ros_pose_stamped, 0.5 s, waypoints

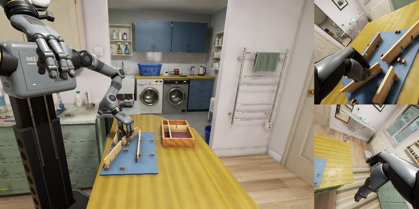R 516 -188 1318, 0 0 -100, 100 0 0, 96, tips 17 -13 122, 29 106 123, 6 107 125, -18 107 121. L 411 207 920, 9 1 -100, -99 -7 -9, 0, tips 16 -39 123, 24 -55 124, 6 -55 124, -13 -40 60. Base. Camera 960 -423 1363, -46 84 -30, 87 49 2
right_pose: {position: {x: 0.5160, y: -0.1877, z: 1.3181}, orientation: {x: -0.707, y: -0.707, z: 0.000, w: 0.000}}
right_gripper: {position: 0.0960}
right_thumb: {thumb_x: 0.0169, thumb_y: -0.0127, thumb_z: 0.1219}
right_index: {index_x: 0.0291, index_y: 0.1060, index_z: 0.1235}
right_middle: {middle_x: 0.0056, middle_y: 0.1070, middle_z: 0.1246}
right_ring: {ring_x: -0.0180, ring_y: 0.1068, ring_z: 0.1211}
left_pose: {position: {x: 0.4115, y: 0.2074, z: 0.9201}, orientation: {x: -0.731, y: 0.680, z: -0.031, w: 0.034}}
left_gripper: {position: 0.0000}
left_thumb: {thumb_x: 0.0161, thumb_y: -0.0389, thumb_z: 0.1225}
left_index: {index_x: 0.0242, index_y: -0.0553, index_z: 0.1243}
left_middle: {middle_x: 0.0056, middle_y: -0.0546, middle_z: 0.1244}
left_ring: {ring_x: -0.0133, ring_y: -0.0404, ring_z: 0.0598}
base: {forward: 0.0000, left: 0.0000, turn_left: 0.000}

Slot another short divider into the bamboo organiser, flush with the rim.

right_pose: {position: {x: 0.5155, y: -0.1880, z: 1.3178}, orientation: {x: -0.707, y: -0.707, z: 0.000, w: 0.000}}
right_thumb: {thumb_x: 0.0168, thumb_y: -0.0127, thumb_z: 0.1219}
left_pose: {position: {x: 0.4166, y: 0.2096, z: 0.9830}, orientation: {x: -0.731, y: 0.680, z: -0.030, w: 0.035}}
left_thumb: {thumb_x: 0.0204, thumb_y: -0.0668, thumb_z: 0.1085}
left_index: {index_x: 0.0232, index_y: -0.0400, index_z: 0.1176}
left_middle: {middle_x: 0.0056, middle_y: -0.0405, middle_z: 0.1167}
left_ring: {ring_x: -0.0132, ring_y: -0.0414, ring_z: 0.0575}
base: {forward: 0.0008, left: 0.0000, turn_left: 0.000}
